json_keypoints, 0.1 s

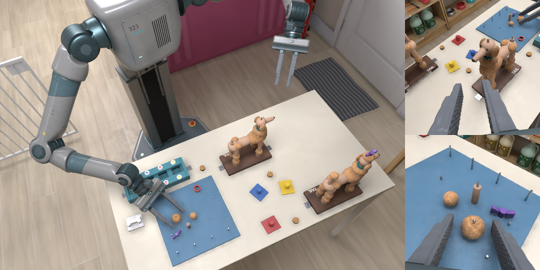R 609 -276 827, 72 27 -64, 34 -94 0, 61. L 518 321 1111, 45 -57 -68, -79 -62 0, 32. Base. Camera 1036 -337 2018, -48 26 -84, 58 81 -8
{"right": {"points": [522.6, -308.1, 903.3, 595.6, -238.4, 826.9, 623.2, -314.1, 826.7]}, "left": {"points": [464.0, 389.9, 1193.2, 497.9, 305.0, 1111.3, 538.4, 336.9, 1111.3]}, "base": [0.0, 0.0, 0.000]}

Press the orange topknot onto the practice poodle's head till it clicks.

{"right": {"points": [523.7, -308.3, 903.4, 596.8, -238.7, 827.0, 624.3, -314.4, 826.8]}, "left": {"points": [463.7, 389.8, 1193.3, 497.6, 304.8, 1111.5, 538.1, 336.8, 1111.4]}, "base": [0.1, 0.0, 0.000]}
